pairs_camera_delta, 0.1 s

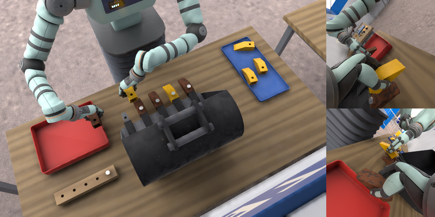R -299 36 1055, 5 43 90, 89 -42 16, 33, tips 13 15 105, 21 60 106, 6 61 105. L -151 -75 1083, 5 42 90, 89 -42 15, 33, tips 12 -15 105, 17 -60 105, 3 -61 106. Base. Camera 1051, -4 -44 -90

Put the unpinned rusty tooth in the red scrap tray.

R: position x=-41 y=+46 z=-16 rotation rx=-0.4 ry=-0.3 rz=+0.2 grip=-15 thumb thumb_x=+1 thumb_y=+22 thumb_z=-5 index index_x=-2 index_y=-12 index_z=-3 middle middle_x=-1 middle_y=-10 middle_z=-3 | L: position x=-46 y=+22 z=-2 rotation rx=-0.6 ry=-0.4 rz=+0.1 grip=-15 thumb thumb_x=+1 thumb_y=-22 thumb_z=-5 index index_x=+0 index_y=+14 index_z=-4 middle middle_x=+0 middle_y=+8 middle_z=-2 | base forward=+0 left=+0 turn_left=+0.0
